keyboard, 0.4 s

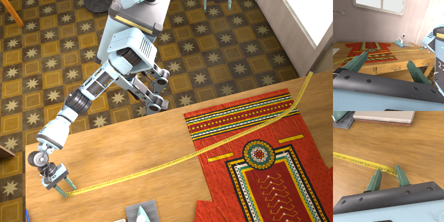R -527 1296 283, 46 74 -50, -73 0 -68, 40. L 196 1030 1123, -9 7 -99, -99 12 9, 110. Camera 1319, -5 88 47, 100 6 0

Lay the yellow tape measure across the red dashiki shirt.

R> a4 r32 w3 z30
